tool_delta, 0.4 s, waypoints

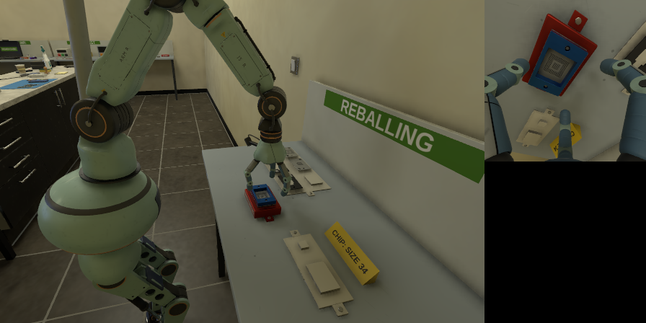R 85 413 618, 2 100 0, 97 -2 23, 100, tips 0 -59 147, 50 29 147, -50 29 147. Base. Camera 1352, 0 48 88, 100 -1 0

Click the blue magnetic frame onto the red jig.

R499505442476492500510t500496500i505503500m495503500
